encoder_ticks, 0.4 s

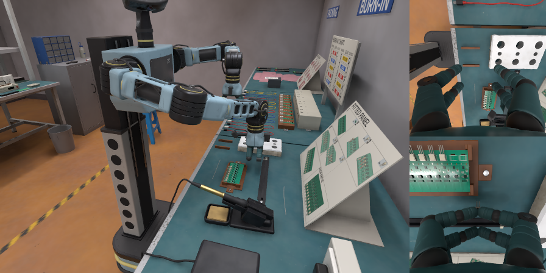R joints 82 20 -100 80 81 -74 -28, 518 -59 30, 7 0 -100, 0 100 0, 0, tips 19 -7 108, 19 8 108, -19 6 108, -19 -6 108. L joints 96 40 -92 119 -86 89 79, 386 98 169, 0 0 -100, 100 0 0, 54, tips 19 35 131, 19 -35 131, -19 -35 131, -19 35 131. Torso joints 681. Base. Camera 551 -860 523, -26 86 -44, 96 29 -1
2980,2276,909,2960,2965,1203,1733,0,19,-7,108,19,8,108,-19,6,108,-19,-6,108,3137,2504,1003,3405,1075,3065,2948,54,19,35,131,19,-35,131,-19,-35,131,-19,35,131,681,0,0,2048

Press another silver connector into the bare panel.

2972,2411,884,3194,2911,1206,1842,0,19,-5,107,19,5,107,-19,3,106,-19,-3,106,3137,2503,1002,3404,1074,3065,2947,54,19,35,131,19,-35,131,-19,-35,131,-19,35,131,681,0,0,2048
